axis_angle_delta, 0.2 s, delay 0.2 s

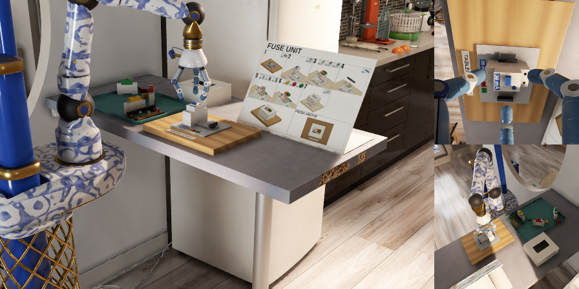R 364 -210 130, 0 1 -100, 90 -44 0, 63, tips 0 -40 147, 34 20 147, -34 20 146. Base. Camera -803 -1394 614, 68 63 -37, 68 -73 1

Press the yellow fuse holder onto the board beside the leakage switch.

position: -0.9 11.8 -0.2; rotation: 0.00 0.01 1.00 21.3; gripper: 6.1; thumb: 0.0 0.1 0.0; index: 0.0 0.0 0.0; middle: 0.1 0.0 0.0
base: 0.0 0.0 0.0
